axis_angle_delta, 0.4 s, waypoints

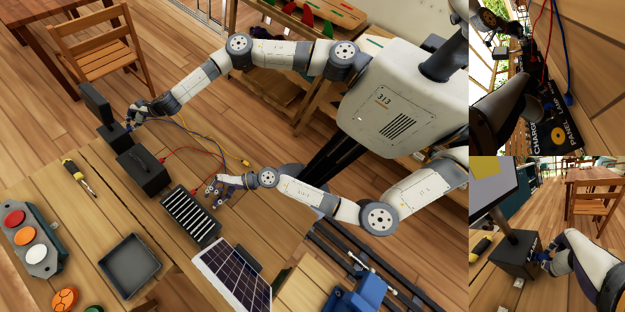R 643 -708 58, 67 -4 -74, -6 -100 0, 3, tips 15 35 123, 15 61 125, 7 45 63, -10 43 56, -22 41 51. L 617 -258 51, 86 0 -52, 0 100 -1, 17, tips 16 -24 124, 15 -70 125, 6 -43 74, -10 -40 66, -22 -39 60. Base. Camera 775 -95 791, -41 -27 -87, -68 73 9

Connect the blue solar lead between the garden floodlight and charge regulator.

right position: 1.4 0.7 -0.2; rotation: 0.84 -0.35 -0.41 1.2; gripper: 0.0; thumb: 0.6 3.8 -2.1; index: 0.9 -4.0 -2.3; middle: 0.0 0.0 0.0; ring: 0.0 0.0 0.0; little: 0.1 -0.1 0.1
left position: 0.3 0.0 -0.2; rotation: -0.39 0.92 0.02 0.4; gripper: 1.7; thumb: 0.0 0.0 0.0; index: 0.0 0.0 0.0; middle: 0.0 0.0 0.0; ring: 0.0 0.0 -0.1; little: 0.0 0.0 0.0
base: 0.0 0.0 0.1
